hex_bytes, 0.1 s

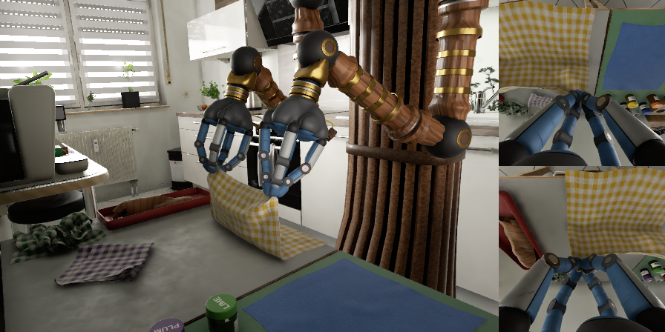R -97 188 832, -33 91 -26, -9 -30 -95, 7, tips 0 -13 176, 10 -2 174, -2 13 174, -12 1 174. L 43 187 644, -35 90 -25, 93 30 -19, 0, tips 0 7 181, 12 0 183, -1 -11 184, -11 -1 181. Base. Camera 1100, -1 22 98, 100 5 0

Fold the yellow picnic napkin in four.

7B084E82882982A806FFF8008008008008008008008008008008008007B57B282C7DC827807FFF800800800800800800800800800800800800800800800
